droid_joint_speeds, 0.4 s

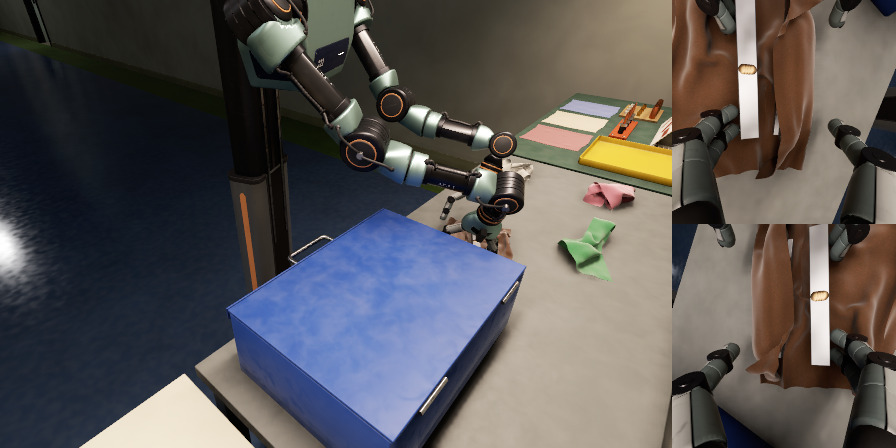R joints 34 -10 46 14 -93 1, 519 -63 857, -26 34 -90, 97 13 -23, 100, tips 0 -59 145, 12 58 146, -12 59 146. L joints 31 -11 52 13 -95 11, 509 56 860, -25 -35 -90, -96 -4 28, 100, tips 0 59 146, 12 -58 147, -12 -59 147. Torso joints 849. Base. Camera 498 -963 1458, -29 79 -54, 94 35 0

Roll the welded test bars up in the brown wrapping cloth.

[-0.13, -0.02, 0.21, -0.02, -0.08, 0.08, 0.21, 0.000, 0.000, 0.000, 0.000, 0.000, 0.000, 0.000, -0.004, 0.002, -0.10, 0.00, 0.15, 0.00, -0.05, -0.09, 0.21, 0.000, 0.000, 0.000, 0.000, 0.000, 0.000, 0.000, 0.004, 0.000, 0.000, 0.000, 0.000, 0.000]
